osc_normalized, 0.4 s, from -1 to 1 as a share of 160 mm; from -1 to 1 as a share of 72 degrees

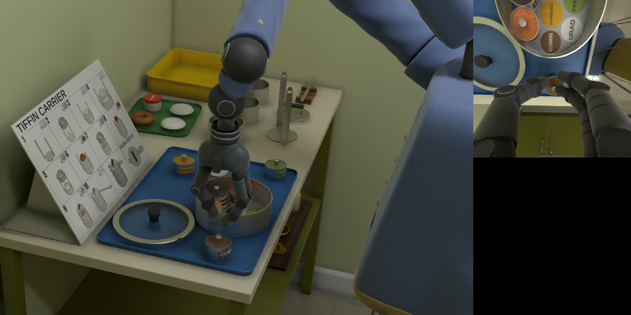R 484 150 97, 0 -1 -100, -98 -22 0, 12, tips 0 -18 177, 15 17 178, -15 16 178. Camera -229 1413 1011, 42 -77 -47, -86 -50 6

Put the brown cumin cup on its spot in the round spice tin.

[-0.072, 0.197, -0.006, 0.002, 0.002, 0.023, 0.85, 0.000, 0.000, 0.000, 0.000, 0.000, 0.000, 0.000, 0.000, 0.000]
